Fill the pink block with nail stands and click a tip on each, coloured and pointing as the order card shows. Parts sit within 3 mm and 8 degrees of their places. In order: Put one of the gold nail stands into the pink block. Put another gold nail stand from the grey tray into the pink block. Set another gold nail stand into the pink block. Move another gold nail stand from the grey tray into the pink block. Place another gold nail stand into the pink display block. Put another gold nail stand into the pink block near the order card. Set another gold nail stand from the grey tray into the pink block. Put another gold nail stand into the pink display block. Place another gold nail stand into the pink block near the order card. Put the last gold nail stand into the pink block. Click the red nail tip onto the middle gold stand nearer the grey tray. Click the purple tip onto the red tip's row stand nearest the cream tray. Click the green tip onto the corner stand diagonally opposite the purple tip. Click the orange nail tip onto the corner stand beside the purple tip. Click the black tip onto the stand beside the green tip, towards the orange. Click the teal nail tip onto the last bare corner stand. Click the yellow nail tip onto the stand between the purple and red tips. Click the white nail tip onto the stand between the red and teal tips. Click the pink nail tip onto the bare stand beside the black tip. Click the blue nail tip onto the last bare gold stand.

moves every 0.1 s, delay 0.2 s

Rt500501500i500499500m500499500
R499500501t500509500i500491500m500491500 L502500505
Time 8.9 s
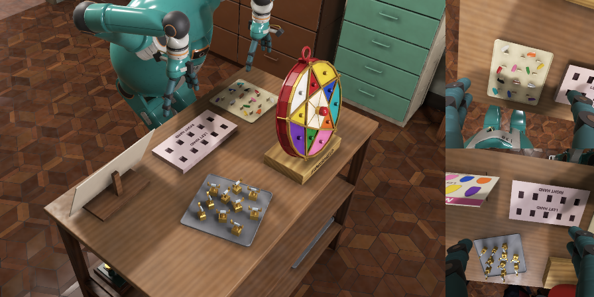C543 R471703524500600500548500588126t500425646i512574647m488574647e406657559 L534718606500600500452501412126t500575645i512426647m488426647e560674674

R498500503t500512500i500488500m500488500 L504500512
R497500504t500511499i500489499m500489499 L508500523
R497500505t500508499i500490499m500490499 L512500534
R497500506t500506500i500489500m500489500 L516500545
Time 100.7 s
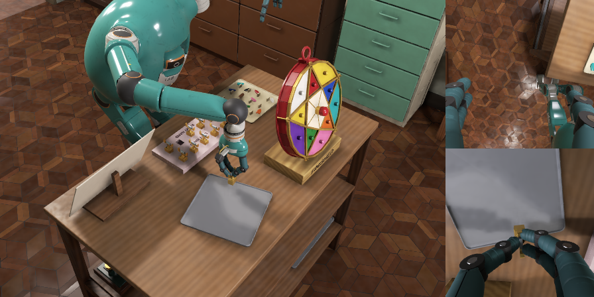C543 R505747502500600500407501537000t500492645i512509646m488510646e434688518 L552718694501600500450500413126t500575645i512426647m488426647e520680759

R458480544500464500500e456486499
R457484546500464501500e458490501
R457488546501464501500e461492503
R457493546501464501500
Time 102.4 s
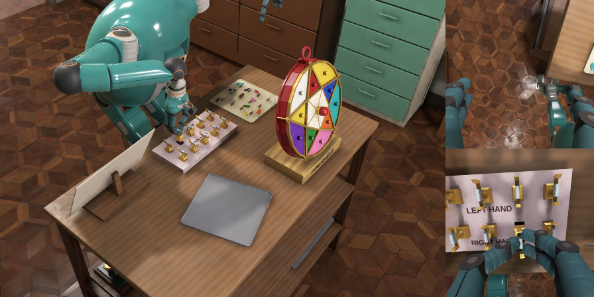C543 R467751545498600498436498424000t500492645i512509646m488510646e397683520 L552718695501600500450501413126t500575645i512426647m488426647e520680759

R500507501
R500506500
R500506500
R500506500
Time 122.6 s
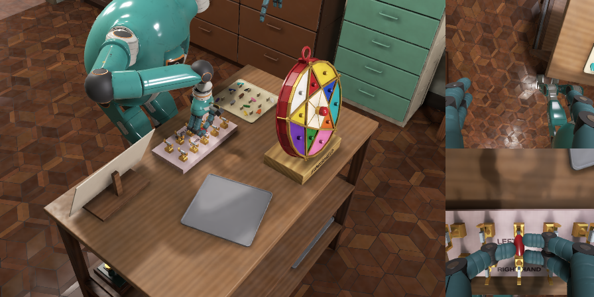C543 R487753545501600500438500422007t500487629i512511630m488511631e418687516 L552718695501600500450500413126t500575645i512426647m488426647e520679759

hold
hold
R501502500500498500500t500505498i500496498m500496498
R502504500500497499500t500506497i500495497m500495497
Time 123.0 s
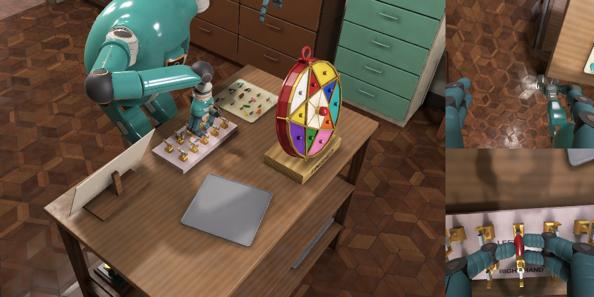C543 R487753545501600500437500422007t500487630i512511630m488511631e418687516 L552718694501600500450501413126t500575645i512426647m488426647e520679759

R502505500
R500505500t500507496m500494497
R500505500
R500505500
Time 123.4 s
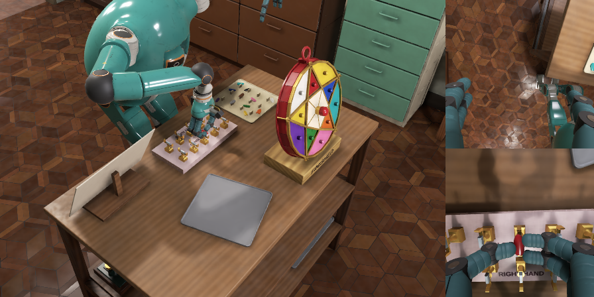C543 R488755545502600500439501421007t500487630i512511630m488511630e418688516 L552718694501600500450501413126t500575645i512426647m488426647e520679759

hold
hold
hold
Rt500511494i500492496m500492496
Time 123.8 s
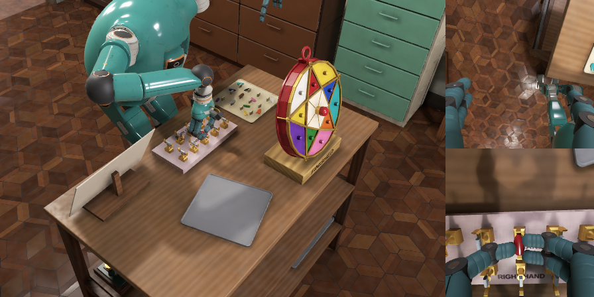C543 R488756545502600500439501421007t500487630i512511630m488511630e418688516 L552718695501600500450501413126t500575645i512426647m488426647e520679759

Rt500514491i500489494m500489494
hold
Rt500514490m500488494
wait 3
R500502500
R500503500
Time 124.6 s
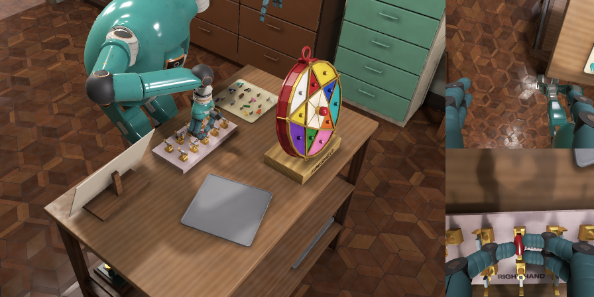C543 R488756545502600500439501421007t500487630i512511630m488511631e418688516 L552718695501600500450501413126t500575645i512426647m488426647e520679759

R500504500
R500504500
R500504500
R500505500
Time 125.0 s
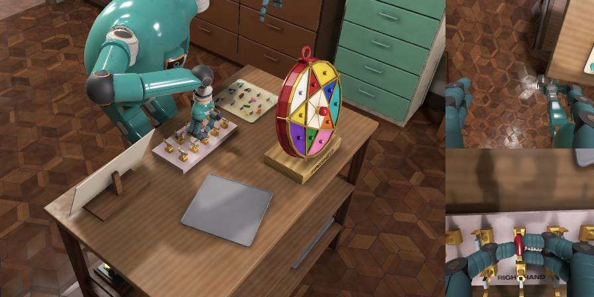C543 R488757545502600500439501421007t500487630i512511630m488511631e418688516 L552718695501600500450500413126t500575645i512426647m488426647e520679759

R500506500
R500507500
R500508500
R500509500
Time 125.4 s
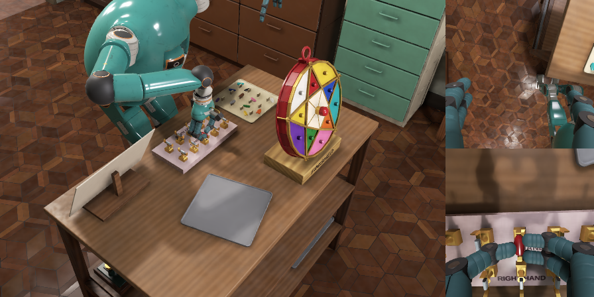C543 R488757545502600500439501421007t500487630i512511630m488511631e418689516 L551718695501600500450500413126t500575645i512426647m488426647e520679759

R500510500
hold
hold
R499505500t500507496i500494497m500493497
